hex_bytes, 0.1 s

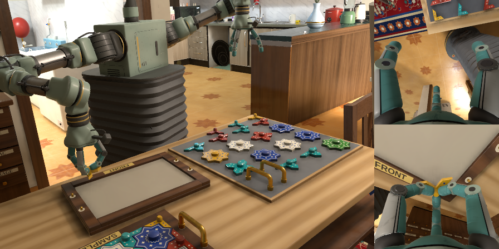R -315 445 866, 0 100 1, -82 1 -57, 9, tips 0 -14 132, 11 6 132, -10 5 131. L 227 207 1468, 0 100 0, -53 0 -85, 142, tips 0 82 147, 71 -41 147, -71 -41 147. Base. Camera 507, -2 34 94, 100 6 0

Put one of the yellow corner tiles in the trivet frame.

7FD8338388007FE7EEFFF800800800800800800800800800800800800800800800000800800800800800800800800800800800800
